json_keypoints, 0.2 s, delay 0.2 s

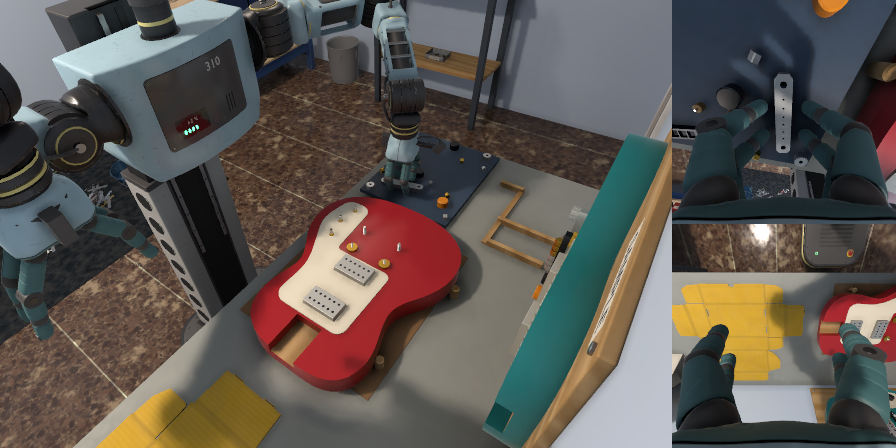R 354 -360 321, 0 0 -100, 0 100 0, 112, tips 19 -66 131, 19 66 131, -19 66 131, -19 -66 131. L 386 283 27, 0 0 -100, 24 -97 0, 35, tips 18 26 131, 19 -25 131, -19 -25 131, -19 25 131. Base. Camera 776 -415 684, -47 53 -71, 80 60 -7
{"right": {"points": [354.2, -360.4, 441.0, 354.1, -426.2, 320.9, 354.0, -294.5, 321.0], "thumb": [18.6, -65.9, 131.1], "index": [18.6, 65.8, 131.2], "middle": [-18.6, 65.7, 131.2], "ring": [-18.6, -65.8, 131.2]}, "left": {"points": [385.9, 283.6, 146.8, 392.2, 256.7, 26.9, 379.1, 309.7, 26.8], "thumb": [18.3, 25.9, 130.6], "index": [18.6, -24.9, 131.0], "middle": [-18.6, -25.0, 131.0], "ring": [-18.6, 25.2, 131.0]}, "base": [0.0, 0.0, 0.000]}

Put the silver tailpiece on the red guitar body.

{"right": {"points": [354.1, -360.3, 441.0, 354.0, -426.0, 321.0, 354.0, -294.3, 321.1], "thumb": [18.6, -65.8, 131.2], "index": [18.6, 65.7, 131.2], "ring": [-18.6, -65.7, 131.2]}, "left": {"points": [386.2, 284.1, 144.4, 390.7, 265.5, 24.4, 381.6, 302.0, 24.3], "thumb": [18.3, 17.2, 129.4], "index": [18.6, -11.3, 127.7], "middle": [-18.6, -11.4, 127.7], "ring": [-18.6, 11.5, 127.7]}, "base": [0.2, 0.0, 0.000]}
